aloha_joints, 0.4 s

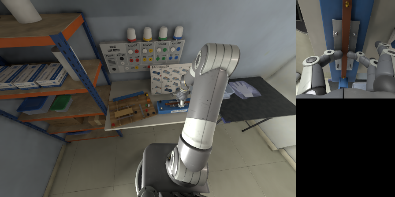R joints 11 35 -2 110 -9 39 -31, 565 -113 922, 1 -1 -100, 99 12 1, 10, tips 0 -20 159, 30 95 176, 0 14 161, -30 94 176. Torso joints 821. Base. Camera 15 158 1683, 61 1 -79, 2 -100 0
[0.192, 0.617, -0.032, 1.918, -0.151, 0.686, -0.538, 0.07, 0.000, -0.020, 0.159, 0.030, 0.095, 0.176, 0.000, 0.014, 0.161, -0.030, 0.094, 0.176, 0.821, 0.000, 0.000, 0.000]

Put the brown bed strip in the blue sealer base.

[0.192, 0.617, -0.032, 1.918, -0.150, 0.686, -0.537, 0.07, 0.000, -0.022, 0.159, 0.030, 0.095, 0.176, 0.000, 0.015, 0.161, -0.030, 0.094, 0.176, 0.821, 0.000, 0.000, 0.000]
